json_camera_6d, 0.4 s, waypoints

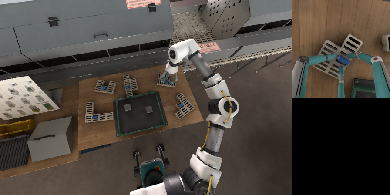R 167 -137 782, 1 35 94, -18 92 -35, 36, tips 0 -24 200, 21 12 200, -21 12 200. Base. Camera 720, 0 -36 -93
{"arm": {"position": [0.167, -0.137, 0.782], "rotation": [0.984, 0.163, -0.068, -0.177, 0.922, -0.345], "gripper": 0.036, "thumb": [0.000, -0.024, 0.200], "index": [0.021, 0.012, 0.200], "middle": [-0.021, 0.012, 0.200]}, "base": [0.000, 0.000, 0.000]}

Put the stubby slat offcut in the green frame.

{"arm": {"position": [0.168, -0.135, 0.787], "rotation": [0.984, 0.164, -0.068, -0.177, 0.922, -0.345], "gripper": 0.034, "thumb": [0.000, -0.021, 0.200], "index": [0.018, 0.011, 0.200], "middle": [-0.018, 0.011, 0.200]}, "base": [0.000, 0.000, 0.000]}
